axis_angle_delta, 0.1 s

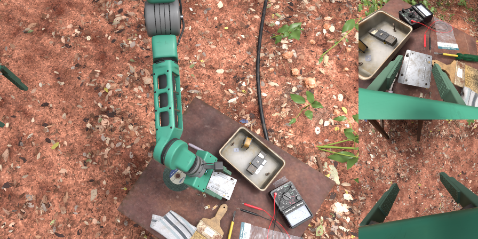R 215 -240 295, 24 14 -96, 82 -55 12, 104. L 564 266 62, 49 56 -67, 75 -66 0, 73. Base. Camera 597 112 943, -31 9 -95, 29 96 0

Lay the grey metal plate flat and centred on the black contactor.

right position: 0.0 0.0 0.0
left position: 0.0 0.0 0.0; rotation: 0.29 0.32 -0.90 0.1; gripper: 8.1
base: 0.0 0.0 0.0
